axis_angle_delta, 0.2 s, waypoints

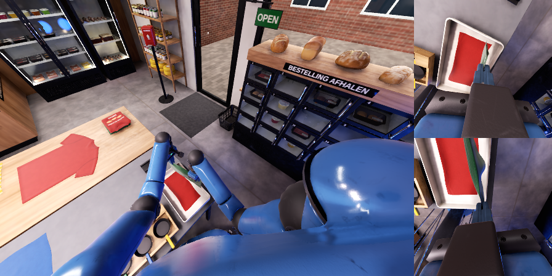R 428 -99 183, 1 0 -100, 58 -81 0, 2. L 590 18 183, 1 0 -100, 59 -81 0, 2. Base. Camera 102 -28 938, 60 -23 -77, -36 -93 0

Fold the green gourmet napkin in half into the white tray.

right position: -1.7 0.4 -0.3; rotation: 0.01 0.04 -1.00 6.7; gripper: 0.0
left position: -0.5 -1.6 -0.4; rotation: 0.00 0.01 -1.00 6.7; gripper: 0.0
base: 0.0 0.0 0.0
